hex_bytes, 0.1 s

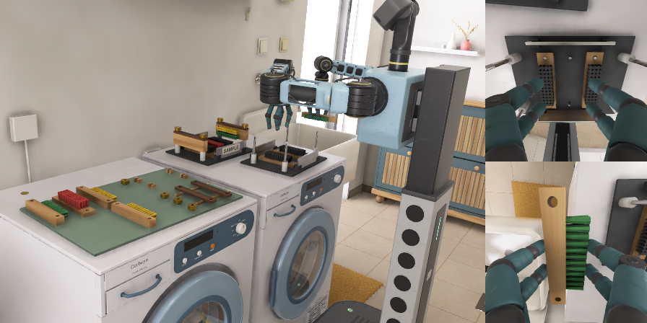R 351 419 2020, 0 100 0, -56 0 -83, 44, tips 19 -29 130, 19 30 131, -19 30 131, -19 -30 131. L 165 423 1818, 0 100 0, 57 0 82, 56, tips 18 36 131, 19 -36 131, -19 -36 131, -19 36 131. Base. Camera 1420, 2 30 95, 100 -6 0

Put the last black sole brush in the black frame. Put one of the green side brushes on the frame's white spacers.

802870805800800800BEA80080080080080080080080080080080080088A6F97F68008008007F5800800800800800800800800800800800800800800800
